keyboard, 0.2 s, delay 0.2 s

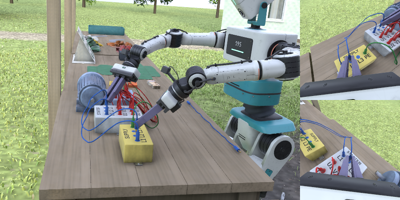R -148 427 1401, -44 71 -55, -78 0 63, 11. L -7 427 1139, -68 72 16, 23 0 97, 11. Base. Camera 1369, 2 29 96, 100 -7 0

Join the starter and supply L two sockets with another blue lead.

R> f5 x11 L> a1 f5 x11
